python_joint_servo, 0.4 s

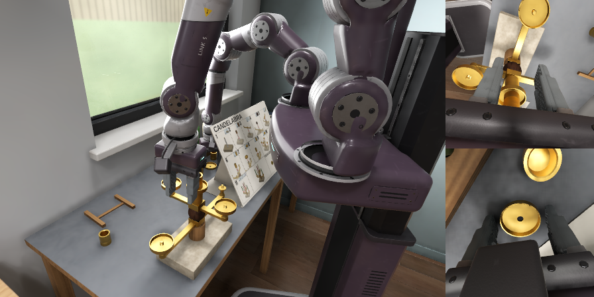R joints 30 56 42 76 0 5 39, 357 -363 13, 0 0 -100, -93 -36 0, 68. L joints -4 5 46 111 17 16 -119, 347 151 233, 4 -9 -100, 96 -27 6, 44. Torso joints 809. Base. Camera 216 614 582, 8 -89 -44, -99 -12 5
right.servo_j([0.530, 0.980, 0.735, 1.334, -0.007, 0.093, 0.675])
right.gripper.move(0.068)
left.servo_j([-0.063, 0.095, 0.798, 1.933, 0.305, 0.285, -2.076])
left.gripper.move(0.044)
torso.move(0.809)
base.move(0.000, 0.000, 0.000)

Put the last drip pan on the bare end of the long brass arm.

right.servo_j([0.530, 0.971, 0.739, 1.342, -0.003, 0.088, 0.671])
right.gripper.move(0.043)
left.servo_j([-0.080, 0.518, 0.615, 1.631, 0.250, 0.356, -1.295])
base.move(0.000, 0.000, 0.001)
